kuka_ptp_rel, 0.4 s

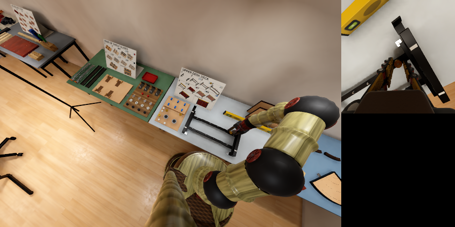R joints 18 28 48 89 1 15 12, 496 -153 67, 1 0 -100, -53 -85 -1, 32. Torso joints 429. Base. Camera 32 216 1057, 36 18 -92, 44 -90 0

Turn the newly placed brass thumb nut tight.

PTP_REL {A1 -0.06, A2 -0.07, A3 0.19, A4 -0.16, A5 -0.57, A6 0.04, A7 -50.59}
